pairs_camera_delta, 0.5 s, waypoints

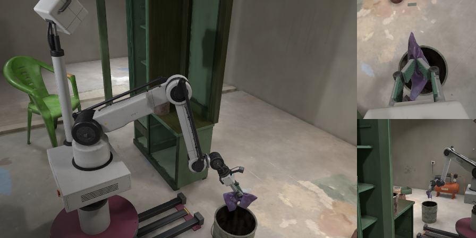R 339 405 1517, 58 76 30, -16 46 -87, 5. Camera 1521, 4 -88 -47

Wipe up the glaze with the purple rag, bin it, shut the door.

position x=+1 y=+32 z=+7 rotation rx=+0.0 ry=+0.9 rz=+0.5 grip=+2
